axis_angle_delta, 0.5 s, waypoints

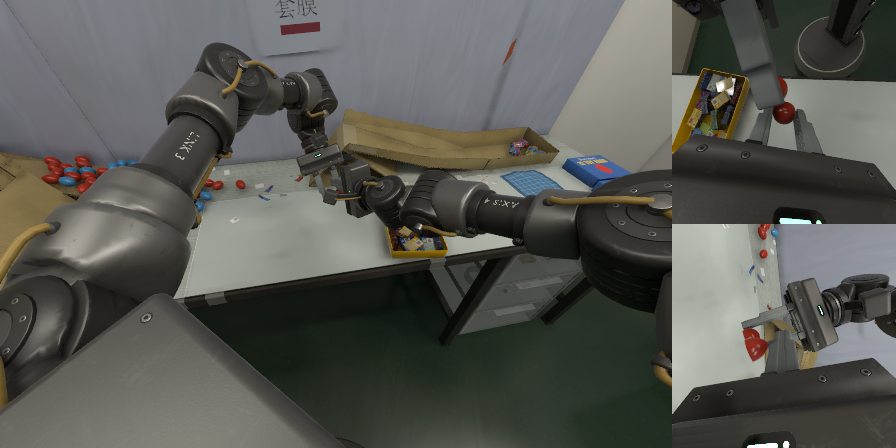R 568 353 214, 39 85 -34, 15 31 94, 0. L 573 366 160, -27 -58 -77, -63 71 -32, 30. Camera 118 47 594, 60 41 -69, 56 -83 0

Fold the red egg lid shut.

right position: -1.3 -2.8 -2.5; rotation: -0.91 0.41 0.00 10.1; gripper: 0.0
left position: 0.0 0.0 0.0; rotation: 0.58 0.68 0.45 0.1; gripper: 2.3
